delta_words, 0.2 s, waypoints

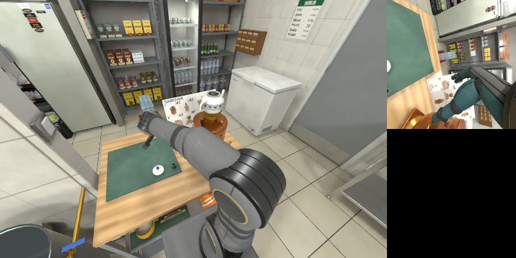R -133 422 455, 39 87 31, -60 -2 80, 81, tips 13 -9 103, 17 87 105, 3 88 105. Base. Camera 1559, 0 66 75, 100 0 0

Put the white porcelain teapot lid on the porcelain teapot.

R left 34 down 69 near 20 ccw 1t500500500i500500500m500500500 B500500500
